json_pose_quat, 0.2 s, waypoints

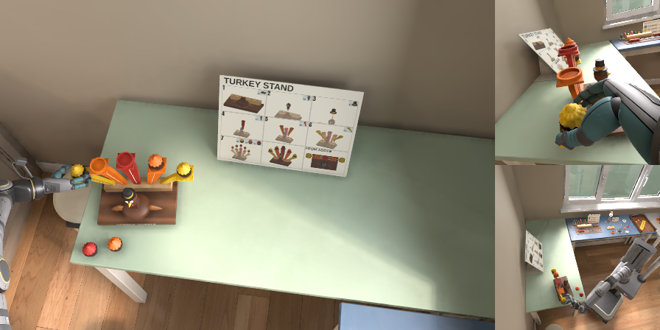R 607 -287 142, 54 -62 -57, -77 -64 -3, 54, tips 12 6 105, 17 72 105, 3 73 105. Base. Camera -199 -453 1474, 39 -19 -90, -48 -88 -2
{"arm": {"position": [0.607, -0.287, 0.142], "rotation": [0.187, 0.799, -0.382, 0.425], "gripper": 0.054, "thumb": [0.012, 0.006, 0.105], "index": [0.017, 0.072, 0.105], "middle": [0.003, 0.073, 0.105]}, "base": [0.000, 0.000, 0.000]}

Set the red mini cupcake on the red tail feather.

{"arm": {"position": [0.603, -0.283, 0.147], "thumb": [0.013, 0.006, 0.105]}}
